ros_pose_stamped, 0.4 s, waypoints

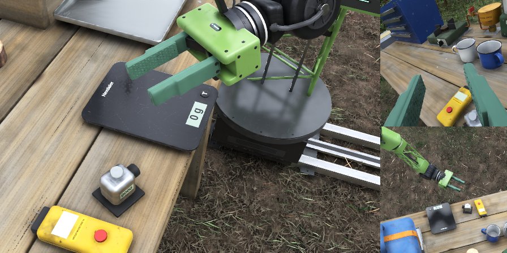R 949 -188 1080, 76 -62 -19, -65 -75 -14, 50. Camera 1288 -51 1433, -64 -13 -76, -30 95 8
pose: {position: {x: 0.9485, y: -0.1883, z: 1.0803}, orientation: {x: 0.707, y: -0.313, z: 0.611, w: 0.170}}
gripper: {position: 0.0498}

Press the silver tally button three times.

pose: {position: {x: 0.9451, y: -0.1904, z: 1.0367}, orientation: {x: 0.787, y: -0.337, z: 0.494, w: 0.153}}
gripper: {position: 0.0004}
